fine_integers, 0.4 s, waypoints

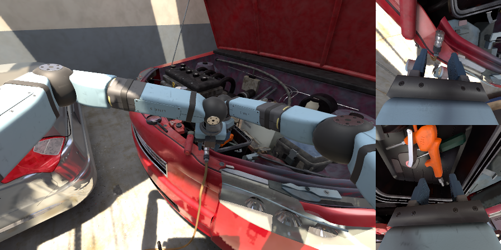R 766 -24 81, -1 -9 -100, -61 -79 8, 46. L 573 32 183, 25 3 -97, 11 -99 0, 46. Camera 154 19 570, 79 17 -58, 21 -98 0
76612,-2376,8132,28899,-9889,233,4615,57327,3187,18274,-30951,-1743,-3909,4615

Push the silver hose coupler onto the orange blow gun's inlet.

76450,-2799,2721,28899,-9865,215,4615,59041,3503,12000,-30936,-1757,-4320,4615
